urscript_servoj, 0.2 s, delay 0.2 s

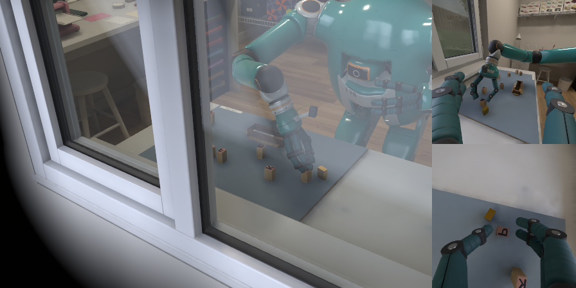R joints 101 35 -47 72 86 -78 38, 616 52 826, 4 53 -85, 96 22 18, 39, tips 0 -28 146, 12 28 146, -12 28 147. L joints 38 62 14 121 -57 50 -133, 481 168 989, 33 -94 -7, -95 -33 -2, 126, tips 0 75 145, 12 -74 147, -12 -74 147. Torso joints 331. Camera 1596 551 1521, -67 -55 -50, -61 79 -5
servoj([1.7687, 0.6092, -0.8266, 1.2633, 1.5068, -1.3647, 0.6567]) # right
rq_move(177) # right
set_thumb([0.000, -0.028, 0.146]) # right
set_index([0.012, 0.028, 0.146]) # right
set_middle([-0.012, 0.028, 0.147]) # right
servoj([0.6582, 1.0782, 0.2493, 2.1201, -1.0026, 0.8719, -2.3214]) # left
rq_move(0) # left
set_thumb([0.000, 0.075, 0.145]) # left
set_index([0.012, -0.074, 0.147]) # left
set_middle([-0.012, -0.074, 0.147]) # left
set_torso([0.331])

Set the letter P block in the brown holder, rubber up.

servoj([1.7361, 0.5976, -0.8345, 1.2519, 1.4928, -1.3399, 0.6260]) # right
rq_move(235) # right
set_thumb([0.000, -0.014, 0.143]) # right
set_index([0.012, 0.015, 0.145]) # right
set_middle([-0.012, 0.016, 0.145]) # right
